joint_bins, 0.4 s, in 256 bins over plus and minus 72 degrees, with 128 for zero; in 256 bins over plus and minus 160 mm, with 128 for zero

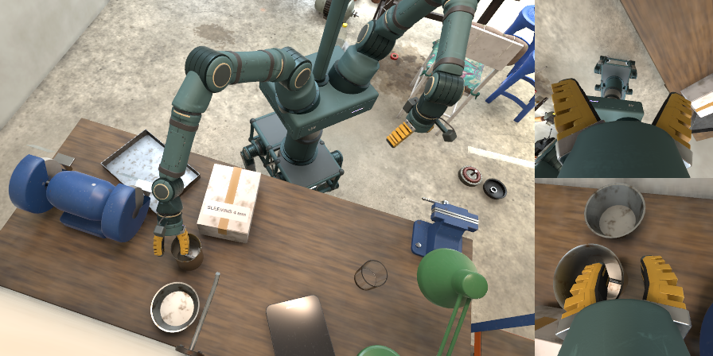R joints 75 35 13 88 67 18 -109, 402 -749 93, 64 -30 -71, -42 -91 0, 45. L joints -37 25 -3 97 -16 70 42, 464 -30 330, 0 0 -100, 0 -100 0, 87. Torso joints 160. Camera 748 -719 1124, -38 29 -88, 47 88 9

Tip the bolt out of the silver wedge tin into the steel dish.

127 128 127 128 127 128 129 22 128 128 128 128 128 128 128 254 128
